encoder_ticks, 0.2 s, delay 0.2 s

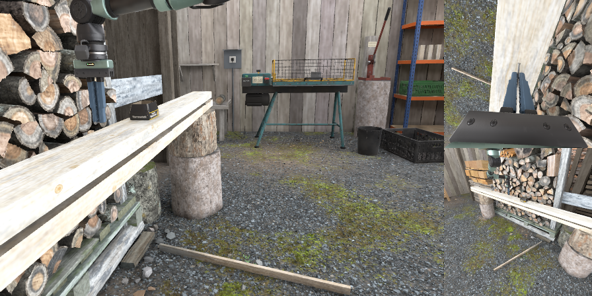R joints -77 63 94 82 -63 -82 76, 449 241 800, 1 0 -100, 99 12 1, 4. Torso joints 613. Camera 61 987 919, 11 -96 -25, -99 -11 -2
1174,2762,3115,2977,1329,1110,2909,4,613

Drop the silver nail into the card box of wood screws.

1194,2776,3118,3133,1327,1041,2764,0,614
